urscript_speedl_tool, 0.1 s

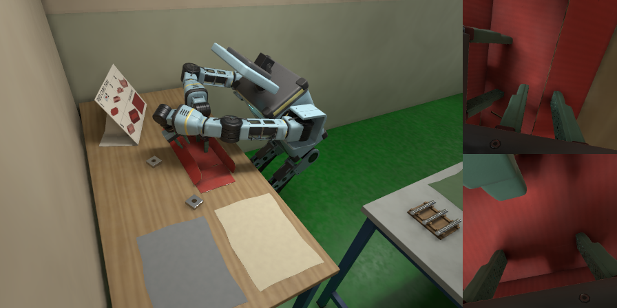R -99 873 1135, 0 100 0, -48 0 88, 89. L -182 834 1087, 39 90 19, -79 43 -44, 30. Base. Camera 1688, 4 63 77, 100 -6 0

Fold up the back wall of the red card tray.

speedl(in_tool([0.000, 0.000, 0.000, 0.00, 0.00, 0.00]), a=5) # right
rq_move(49) # right
speedl(in_tool([0.000, -0.001, 0.006, 0.00, 0.00, 0.00]), a=5) # left
rq_move(186) # left
set_base([0.000, 0.000, 0.00])
